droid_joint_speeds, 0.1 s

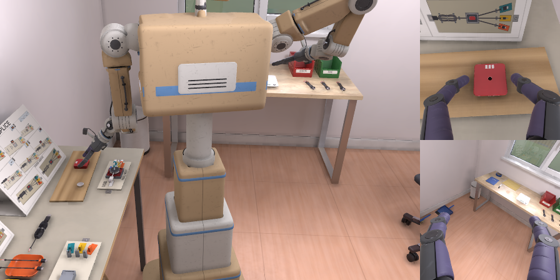R joints 30 132 -103 144 41 10 146, 270 -443 468, 88 23 -41, 34 -92 21, 126, tips 0 -74 146, 0 74 147. L joints 0 -1 -4 63 60 -38 125, 276 470 38, 12 66 -74, 98 -18 0, 68, tips 0 42 146, 0 -42 147. Torso joints 722. Base. Camera -1309 254 1001, 85 -19 -49, -21 -98 3

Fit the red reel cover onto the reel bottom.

[0.00, 0.00, 0.00, 0.00, 0.00, 0.00, 0.00, 0.00, 0.000, 0.000, 0.000, 0.000, 0.000, 0.000, 0.07, 0.00, 0.06, -0.24, -0.15, 0.12, 0.16, 0.46, 0.000, 0.000, 0.000, 0.000, 0.000, 0.000, 0.000, 0.000, 0.000, 0.00]
